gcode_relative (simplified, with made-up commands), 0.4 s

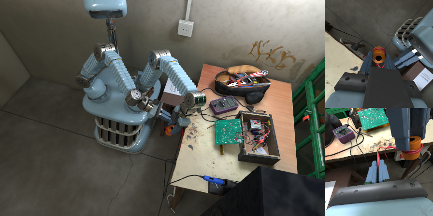R 271 437 786, -1 88 -48, 100 1 0, 8. L 348 468 831, 18 -31 -93, -85 -52 1, 37. Camera 864 540 1729, -56 -14 -82, -29 96 4

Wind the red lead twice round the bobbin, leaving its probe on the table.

T1 G91 G1 X-9.2 Y63.0 Z3.1 A0.0 B0.1 C-3.7 S0.0
T2 G91 G1 X-1.4 Y50.3 Z-8.8 A9.8 B5.8 C3.9 S27.1
